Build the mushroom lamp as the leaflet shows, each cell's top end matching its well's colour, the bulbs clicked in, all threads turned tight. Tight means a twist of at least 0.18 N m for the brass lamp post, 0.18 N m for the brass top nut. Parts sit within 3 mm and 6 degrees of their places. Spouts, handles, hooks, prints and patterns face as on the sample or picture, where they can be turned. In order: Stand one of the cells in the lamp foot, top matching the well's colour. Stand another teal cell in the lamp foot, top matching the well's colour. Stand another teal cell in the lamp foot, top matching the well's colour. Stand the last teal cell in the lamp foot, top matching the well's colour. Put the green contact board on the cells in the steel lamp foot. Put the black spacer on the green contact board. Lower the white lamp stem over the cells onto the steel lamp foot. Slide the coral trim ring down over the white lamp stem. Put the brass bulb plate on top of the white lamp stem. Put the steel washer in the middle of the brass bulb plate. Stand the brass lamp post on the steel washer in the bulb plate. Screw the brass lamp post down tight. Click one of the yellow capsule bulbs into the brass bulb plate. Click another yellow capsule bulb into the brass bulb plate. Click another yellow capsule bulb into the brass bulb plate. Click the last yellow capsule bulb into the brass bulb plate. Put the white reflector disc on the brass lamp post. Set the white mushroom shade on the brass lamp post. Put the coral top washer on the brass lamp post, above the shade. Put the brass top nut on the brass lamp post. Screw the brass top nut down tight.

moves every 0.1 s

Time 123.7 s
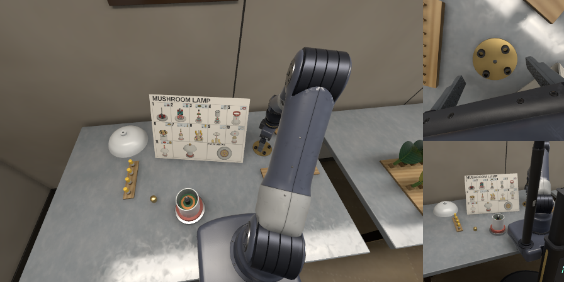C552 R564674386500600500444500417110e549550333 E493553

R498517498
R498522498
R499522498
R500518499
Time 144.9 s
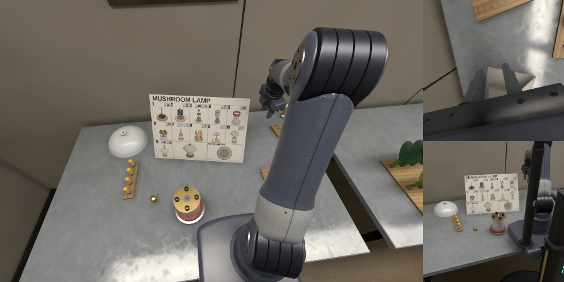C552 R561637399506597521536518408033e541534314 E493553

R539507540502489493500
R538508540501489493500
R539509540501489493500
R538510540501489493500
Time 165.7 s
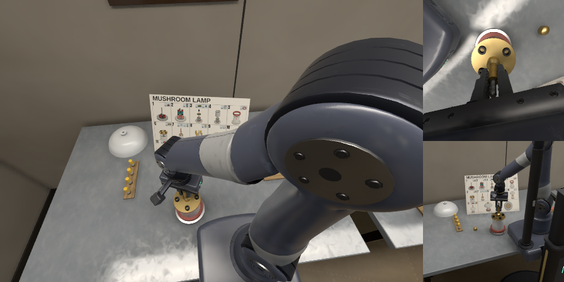C552 R477644311499600500408499540015e524523277 E493553

R501500499500558499500
R500500499500558499500
R500500499500558499500
R500500499500558499500
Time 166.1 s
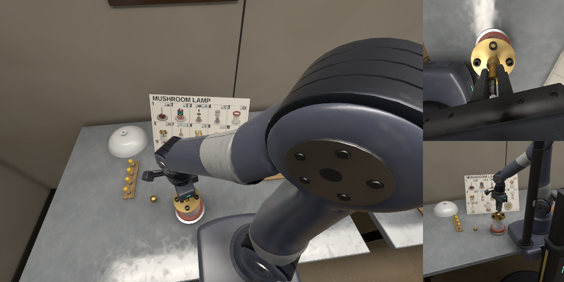C552 R477644311499600500472500596015e524523277 E493553

R500500499500557499500
R500500499500554499500
R500500500500535499500
hold
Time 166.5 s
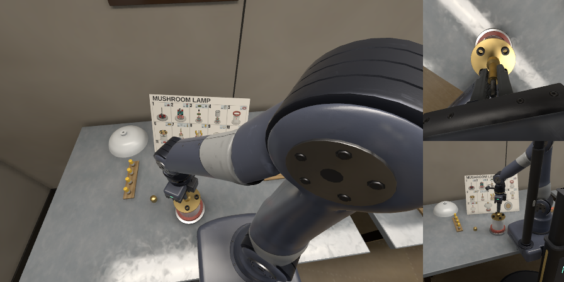C552 R477644311499600500542500591015e524523277 E493553

hold
hold
R500500500499500500510
R500500500499500500509
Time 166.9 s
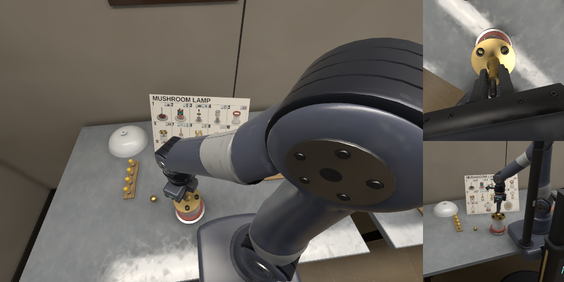C552 R477644311499600500544501590023e524523277 E493553

hold
hold
R501499500500487500500
R501499500500464500500
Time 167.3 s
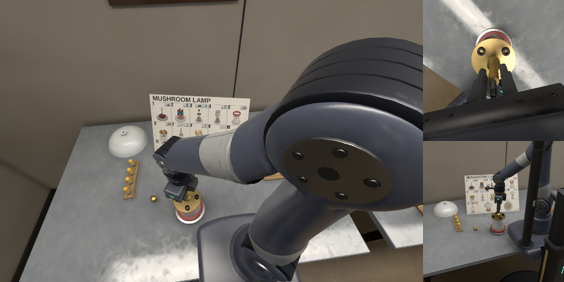C552 R477644311500600500530501595024e524523277 E493553

R501500500500448500500
R501500500500442500500
R501500500500441500500
R501499500500442501500
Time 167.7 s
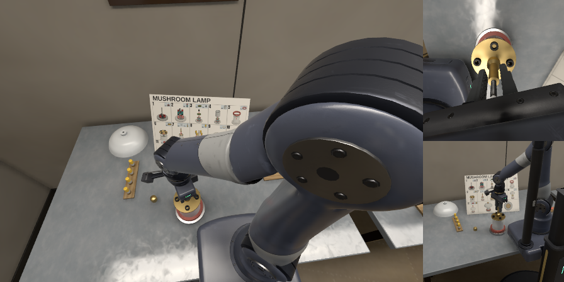C552 R477644311500600500448500585024e524523277 E493553

R501500500500441501500
R501500500500442500500
R500500500500443500500
R500499500499442500500
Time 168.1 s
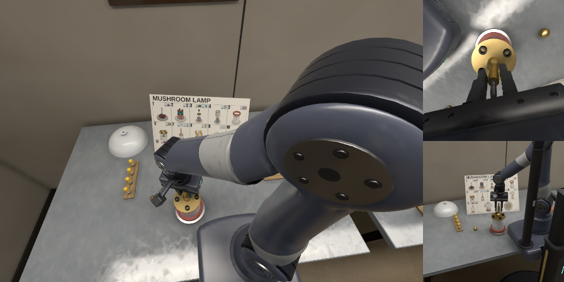C552 R477644311500600500401500515024e524523277 E493553

R501499500499442500500
R501500500500442500500
R501500500500442501500
R501500500500442501500
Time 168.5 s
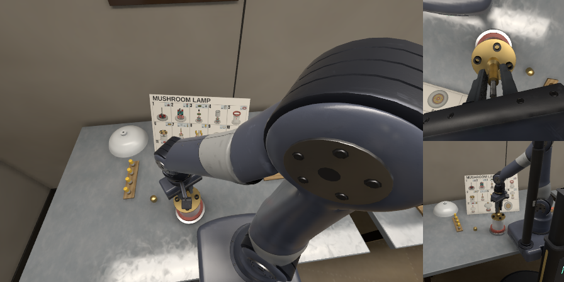C552 R477644311499600500424499435024e524523277 E493553

R501500500500441500500
R501500500500442500500
R500499500500443500500
R501499500500443500500
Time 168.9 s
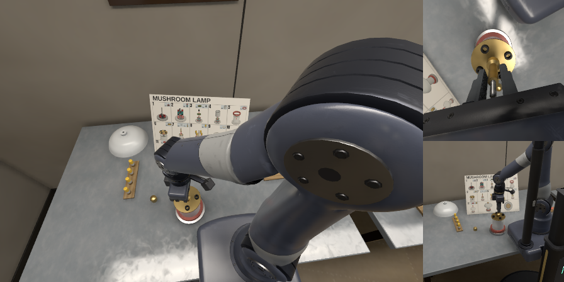C552 R477644311500600500501500400024e524523277 E493553

R501500500500442500500
R501500500500442500500
R501500500500442500500
R501499500499442500500
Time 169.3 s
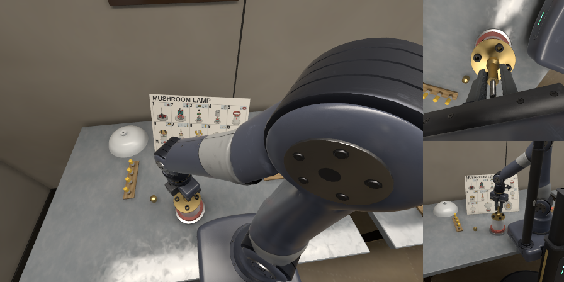C552 R477644311500600500577500436024e524523277 E493553

R501499500499455500500
R500500500500479500500
R500500500500494501500
hold
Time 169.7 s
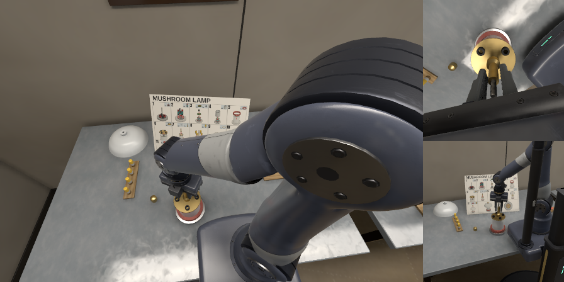C552 R477644311500600499593500462024e524523277 E493553

hold
hold
R501500500500500500476
hold
hold
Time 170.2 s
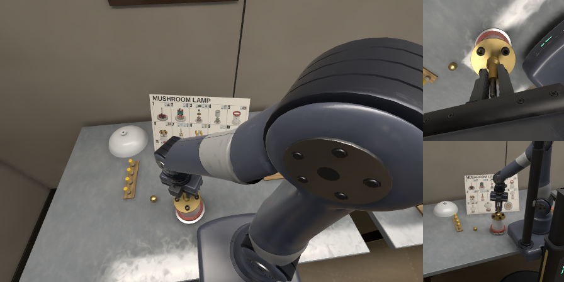C552 R477644311499600499593500462016e524523277 E493553

hold
R501499500500513500500
R501500500500536499500
R501500500500552499500
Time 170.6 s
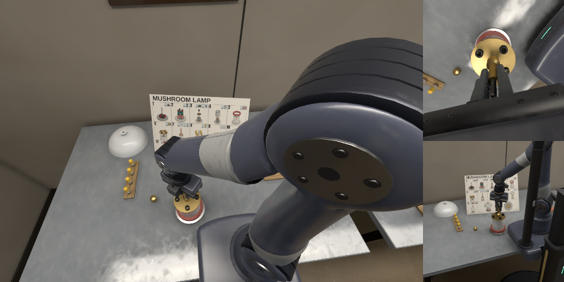C552 R477644311499600500581500441015e524523277 E493553

R501500500500557499500
R501500500500558499500
R502500500500557499500
R502500500500558499500
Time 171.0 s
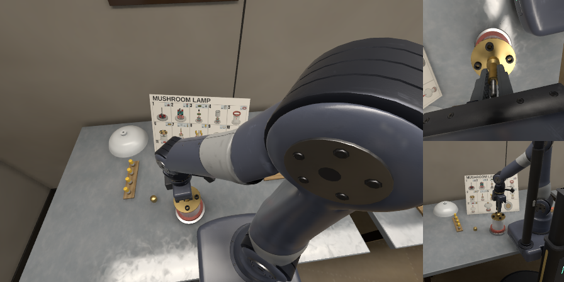C552 R477644311499600500508500400015e524523277 E493553

R502500500500558499500
R502500499500558499500
R502500499500559499500
R502500499499558499500
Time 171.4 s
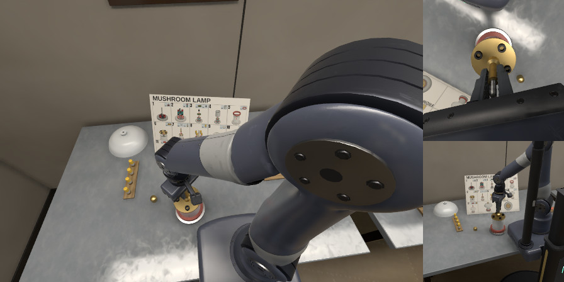C552 R477644311499600501429500430015e524523277 E493553

R501500499499557499500
R501500499499559499500
R501500499499559499500
R501500499499558500500
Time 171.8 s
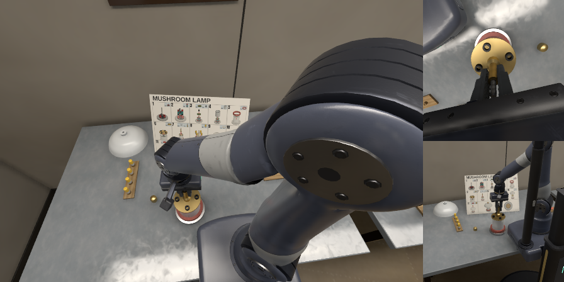C552 R477644311500600501400500509015e524523277 E493553

R501500499499558500500
R501500499499559500500
R501500499500558500500
R500500499500557500500
